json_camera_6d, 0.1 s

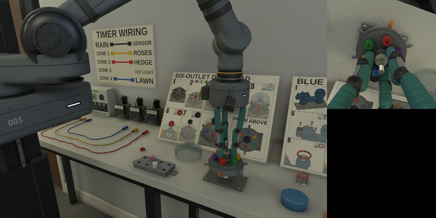R 176 117 622, 4 96 28, -88 17 -44, 26. Base. Camera 388, -4 -96 -28
{"arm": {"position": [0.176, 0.117, 0.622], "rotation": [0.470, 0.231, -0.852, -0.882, 0.166, -0.442], "gripper": 0.026}, "base": [0.000, 0.000, 0.000]}

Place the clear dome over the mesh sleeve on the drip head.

{"arm": {"position": [0.176, 0.113, 0.621], "rotation": [0.471, 0.231, -0.851, -0.881, 0.166, -0.442], "gripper": 0.036}, "base": [0.000, 0.000, 0.000]}
